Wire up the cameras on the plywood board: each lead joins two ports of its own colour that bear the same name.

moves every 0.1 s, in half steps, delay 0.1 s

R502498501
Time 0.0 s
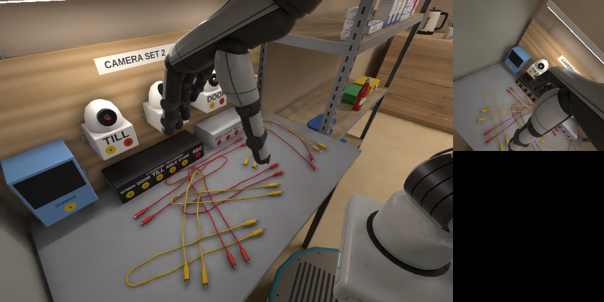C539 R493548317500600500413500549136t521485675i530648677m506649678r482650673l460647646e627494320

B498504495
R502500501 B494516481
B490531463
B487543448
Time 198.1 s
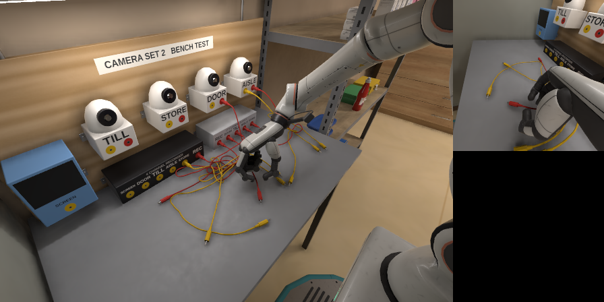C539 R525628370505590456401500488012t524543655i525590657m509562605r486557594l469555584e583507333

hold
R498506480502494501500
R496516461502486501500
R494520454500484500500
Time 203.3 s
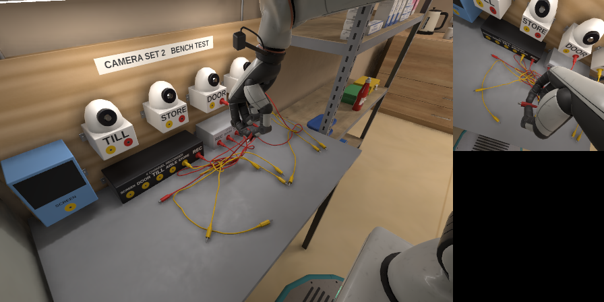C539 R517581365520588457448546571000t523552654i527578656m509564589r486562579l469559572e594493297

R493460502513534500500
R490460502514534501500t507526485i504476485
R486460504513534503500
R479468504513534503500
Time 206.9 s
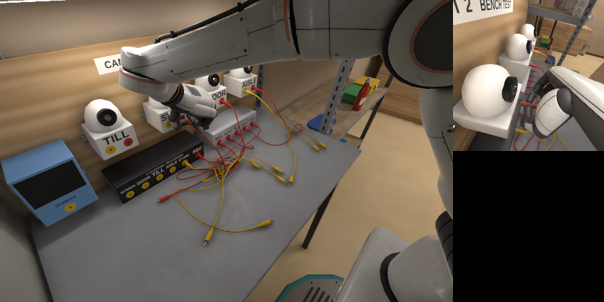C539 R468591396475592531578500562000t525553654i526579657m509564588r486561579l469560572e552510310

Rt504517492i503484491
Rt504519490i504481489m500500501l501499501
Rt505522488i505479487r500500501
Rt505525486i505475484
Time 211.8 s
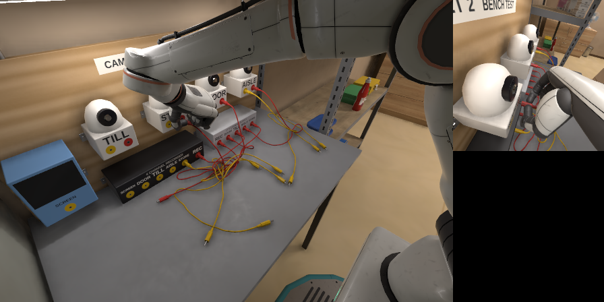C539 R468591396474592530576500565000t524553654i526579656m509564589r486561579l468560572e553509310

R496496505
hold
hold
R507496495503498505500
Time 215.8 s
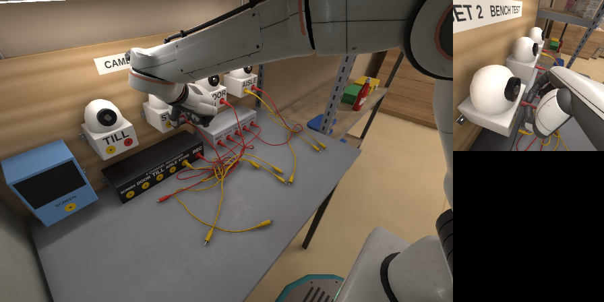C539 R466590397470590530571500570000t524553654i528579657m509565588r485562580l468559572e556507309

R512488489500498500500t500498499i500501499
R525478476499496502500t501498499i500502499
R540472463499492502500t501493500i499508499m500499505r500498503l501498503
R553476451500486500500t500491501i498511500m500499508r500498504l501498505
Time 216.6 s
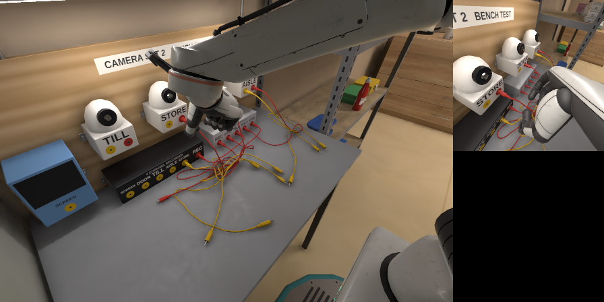C539 R482585379464590525557500582015t524541654i524592657m509563600r486558588l469556580e578496298

R536540418498470499500r500500503l501500502
R516554423498468499500m499500502l501500502
R497566428498466499500r500499502l501500502
R485570433498466499500m500500501l501499502
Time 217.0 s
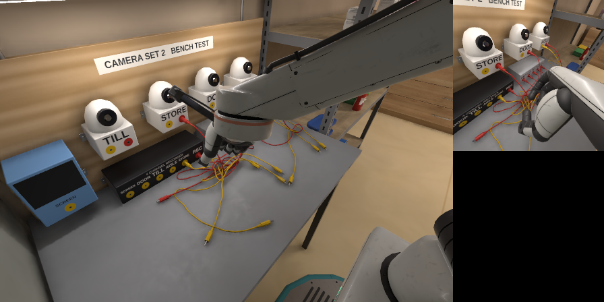C539 R487595361459590516535500594014t524541654i524592657m509562605r486559592l469556583e593492291

R477572440497466500500r500499502
R469572446497468500500
R454570465499468502500
R438564488499468502500
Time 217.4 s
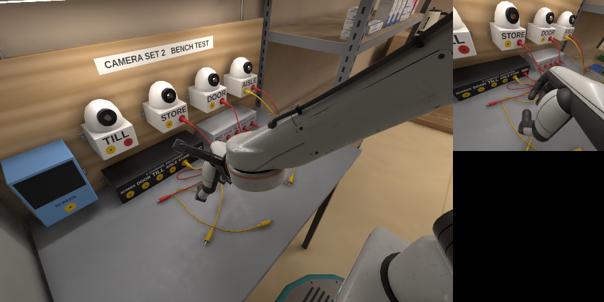C539 R481611347457590505510500599014t524541654i524592657m509562605r486557594l470555585e590493291

R428552519499472502500
R422538545499476502500
R426540556499480502500
R438544550500484503500
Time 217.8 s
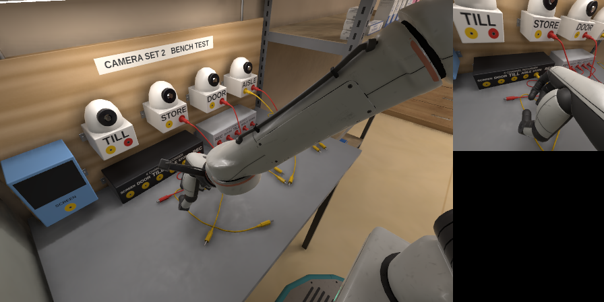C539 R465623351457590495489501599014t524541654i524592657m509562605r486557594l470555585e575496297

R465530531
R487506513
hold
R500494503502500501500
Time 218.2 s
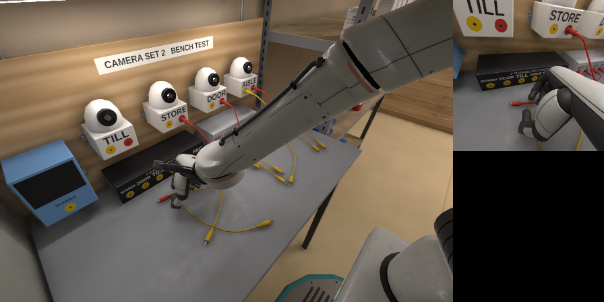C539 R458628356457590492484501599014t524541654i524592657m509562605r486557594l470555585e565501302

hold
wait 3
R502498501
R500496503
hold
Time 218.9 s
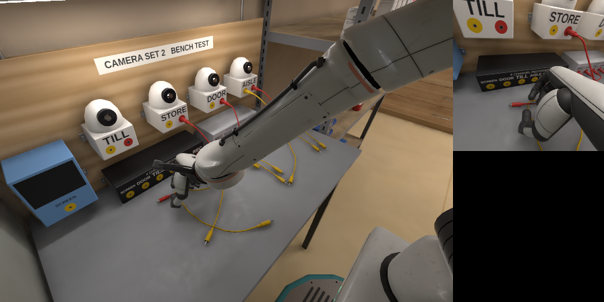C539 R458628357457590493484500599014t524541654i524592657m509562605r486557594l470555585e565501302

hold
hold
R486508501
R469518503
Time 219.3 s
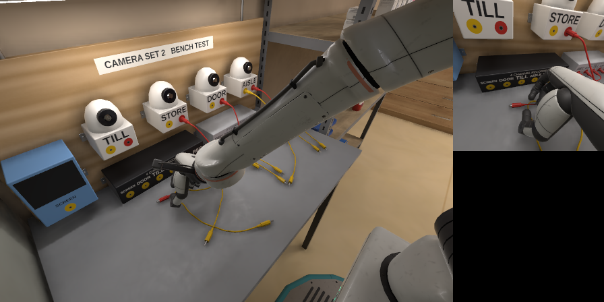C539 R458628357457590493484500599014t524541654i524592657m509562605r486557594l470555585e565501302

R463524504
R468522505
R479520504
R494518501
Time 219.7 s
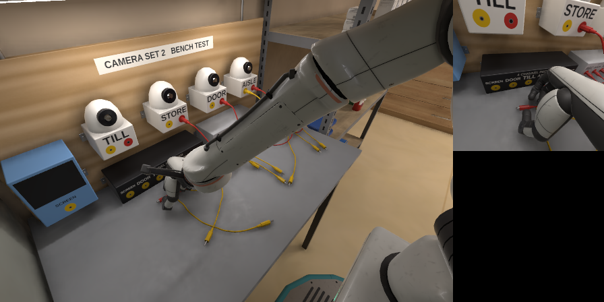C539 R450633358457590492484501599014t524541654i524592657m509562605r486557594l470555585e557505305

R503516500
R506514499
R503508500
hold
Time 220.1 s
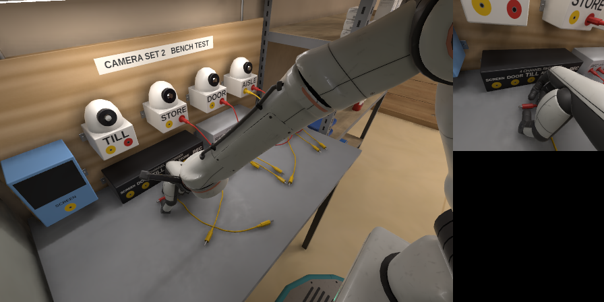C539 R449637358457590493484500599014t524541654i525592656m509562605r486557594l470555585e554507305

hold
Rt500502501i500498501
Rt500504501i500496501
Ri500496500
Rt500503500i501495500
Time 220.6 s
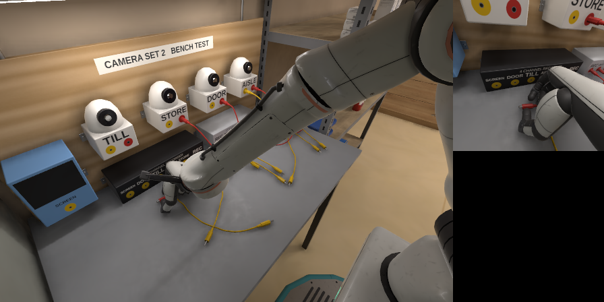C539 R449637358456590493484500599010t525544655i525589656m509562605r486557594l470555585e554507306

Rt500503500i501495500
Ri500495500
Rt499503500i500495500
Rt499503500i500496500
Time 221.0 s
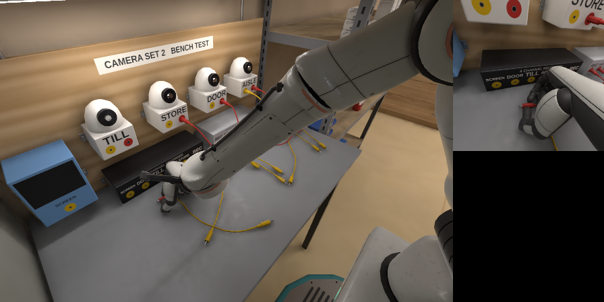C539 R449637358457590493484500599005t525547654i525583656m509562605r486557594l470555585e554507305

Rt499503500i500496500
Rt499504500i500495500
Rt500503498i501496498r500500499l500500499
Rt501513494i502488493m500500496r500500496l500501497
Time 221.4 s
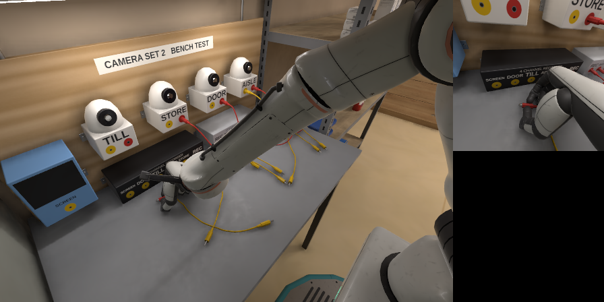C539 R449637358457590493484500599001t525549654i526580657m509562605r486557594l470555585e554507306

Rt502522489i504480487m500499495r500500496l501500496
Rt503524487i505479486m500500495r500500496l501501496
Rt503525487i505478487m500500495r500500496l501501496
Rm500500496r500501496l501501496
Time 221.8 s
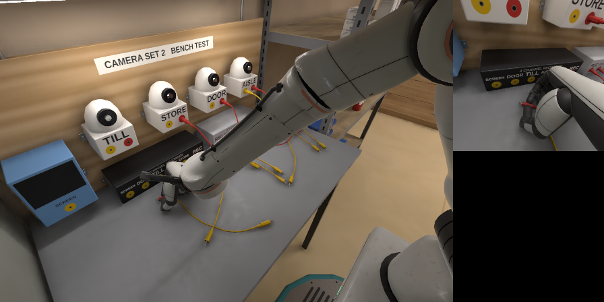C539 R449637358457590493484500599000t526551653i526578655m509562599r486557589l470556580e554507306

Rm500500496r500501496l501501497
R503502500m500500496r500501496l500501497
Rt502525486i505478486m500500496r500501496l500501497
Rm500500496r500501496l500501497
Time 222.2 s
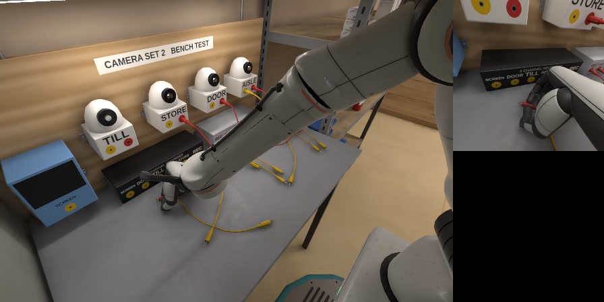C539 R449637358457590493484500599000t526551654i526577655m509562594r486558584l470558576e554507306

R504498498
R507490495m500502498r499502498l500501498
R512480492502498501500m500502498
R517470486502494501500t502520489i504482489m500502498r499502498l500501498
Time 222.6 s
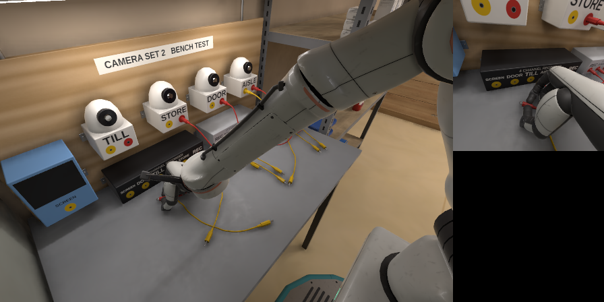C539 R450636357457590493484500599000t525552654i526578656m509563590r486560580l469559573e555507305

R526466475498488499500t501516492i503485492m500501497r500501497l500501498
R539464462495480496500t500512494i502489494m500501497r500502497
R546464453494472495500t501513493i503488493m500500499r500501499
R549466447494468495500t502516492i503485492m500500501r499501501l501500501
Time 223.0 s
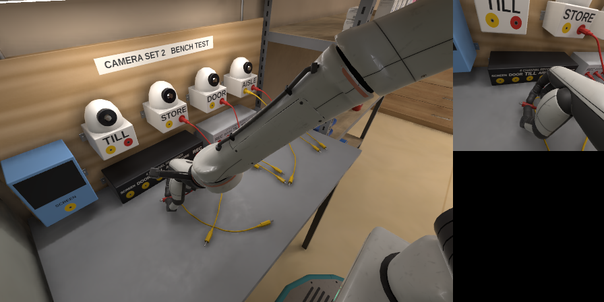C539 R456629350459590487472502596000t525551654i526578656m509565586r486562577l468560570e563502302

R546472447495466496500t502519490i503483490
R542476446496464499500t502522488i503480488m500500502r500500501
R533480444497464500500t503524487i504478486
R524484442499464502500t503525486i504477485
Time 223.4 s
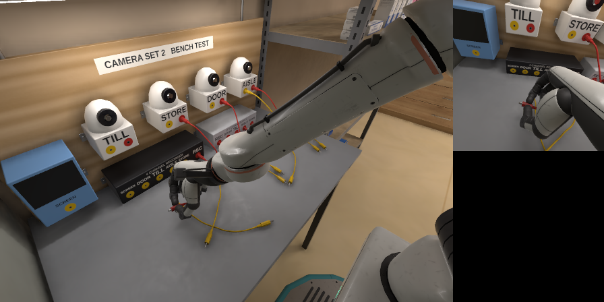C539 R466623338466591475449504586000t525552654i527578656m509565588r486562579l469560571e577496298

R507494444499464504500l500499501
R484506450501464506500
R463520467502466507500
R452542489501470506500t503522487i504479486l501500500
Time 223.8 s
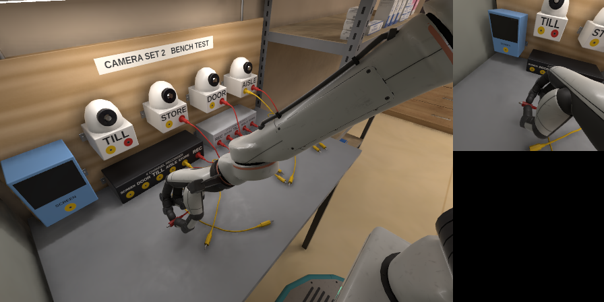C539 R465622326471590468428501570000t525552654i527578656m509565589r486562579l468559572e581495297

R457552509499476504500t503524485i504477484
R470546514500486503500
R484536513500492503500
R494528508
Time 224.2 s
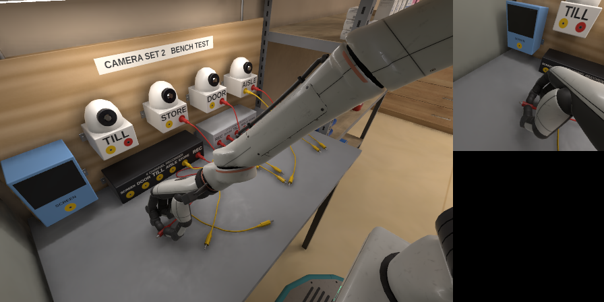C539 R456633327475590465418499558000t525552654i527578656m509565589r486562579l469559572e567500304

R498518506498500499500
R502506501
Rt503524486i504477485
Rt503520489i504481488m500500499r499500499l500501499
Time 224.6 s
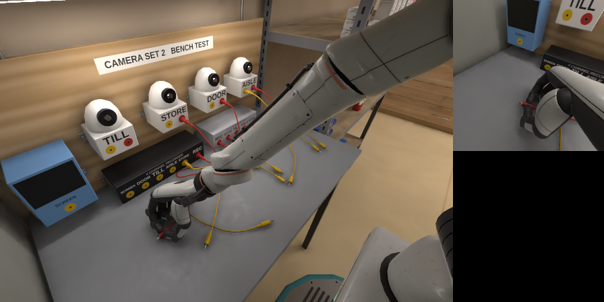C539 R456636328476590464418500557000t525552654i527578656m509565589r486562579l469559572e563503307

Rt502515492i502485491m500501497r499501497l500501498
Rt501509495i502491495m500500498r500501499l500500499
Rt500502499i501498499m500500501r501500501l501499501
Rt500499500i501501500
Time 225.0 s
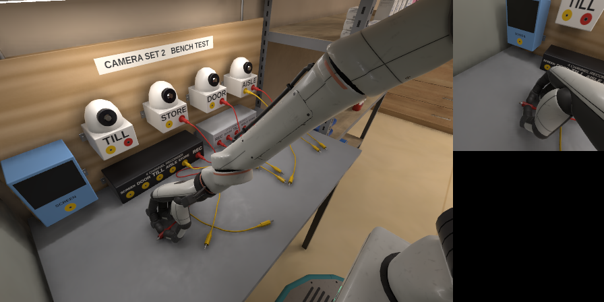C539 R456636328475590464418500557000t525552654i526578656m509565587r485562577l468560570e563503307

Rt500499500i500502500
Rt500498500i500502500
Rt500497500i500502500
Rt500493500i499508500m500498505r500498503l501498503
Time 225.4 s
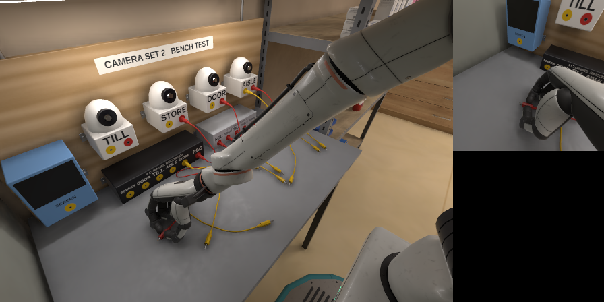C539 R456636328475590464418500557001t525550654i527580657m509565588r486562579l468559572e563503307

Ri499509500m500497510r499498505l501497508
Rt499496500i498507500m500497510r499497510l501498505
Rm499500509l500499503
Rm499500507r500500505l501498504
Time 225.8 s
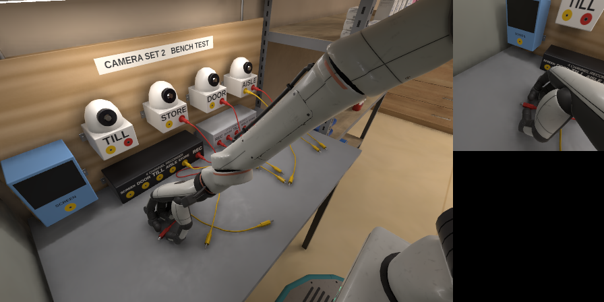C539 R456636328475590464418500557011t525544654i525590657m509561599r486558587l469556578e563503307

Rm500500503r500500503
Rm500500502r500500503l501499503
Rl501500502
R503490500m500501502r500499502l501501502
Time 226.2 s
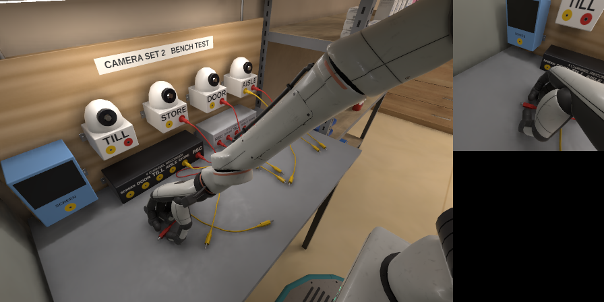C539 R456636328475590464418500557012t524543654i525590657m509561604r486558592l470554582e563503307

R504472498
R515454497m500500501l500501501
R535440495
R557442500500498500500l500500501
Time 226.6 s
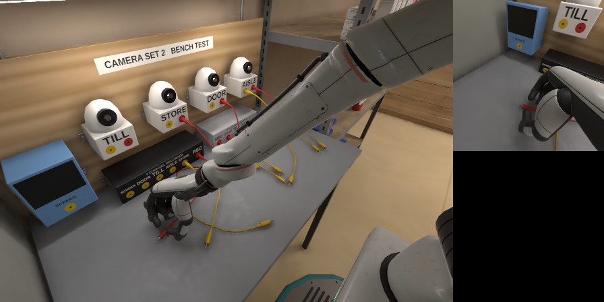C539 R458629327475590464418500557012t524543654i525590657m509562605r486557594l470555584e567501305

R578458515500496500500
R596476532
R599486543497496500500
R596494550498494499500
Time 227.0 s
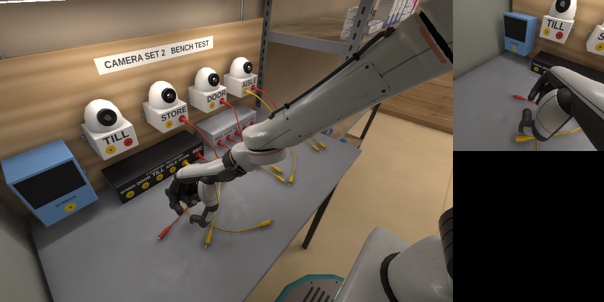C539 R475621331475590464417499556012t524543654i525590657m509562605r486557594l470555585e582495300

R594498556498494499500
R594500559
R593502560500496497500
R588502559500494497500
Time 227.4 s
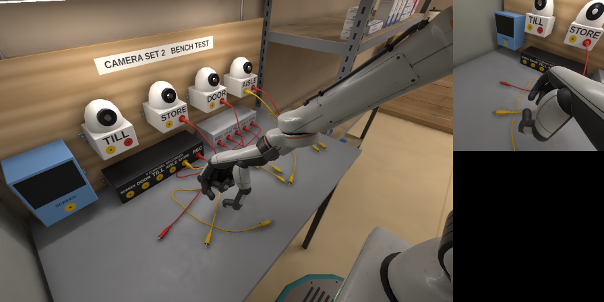C539 R496620343475590463416499554012t524543654i525590657m509562605r486557594l470555585e591493299

R590502561500494497500
R590502561
R591502562498496499500
R590502561498494499500
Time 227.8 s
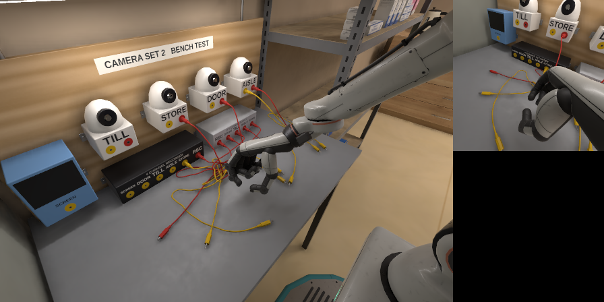C539 R515621356477590463414499551012t524543654i525590657m509562605r486557594l470555585e594493301

R590502563500494497500
R589504562500494497500
R589504562
R589506562500496497500
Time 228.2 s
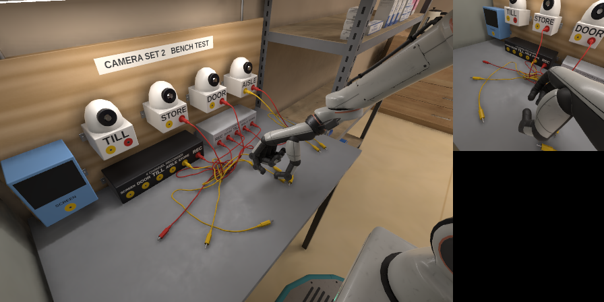C539 R535621369478590461412499548012t524543654i525590657m509562605r486557594l470555585e596495309

R590508561
R585516557501496498500
R581532553
R565536540
